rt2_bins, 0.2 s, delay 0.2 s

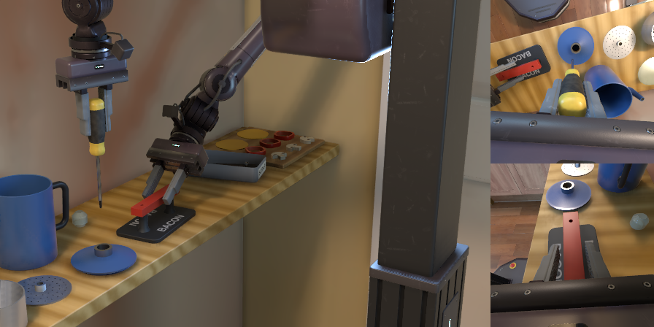R 425 -8 910, -8 81 -57, 100 9 0, 36. L 418 169 1098, 0 0 -100, 31 95 0, 28. Base. Camera -477 1169 1500, 48 -81 -33, -86 -52 1

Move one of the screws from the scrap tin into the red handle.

0 129 126 138 128 128 128 171 128 128 128 128 128 128 255 128 128 128
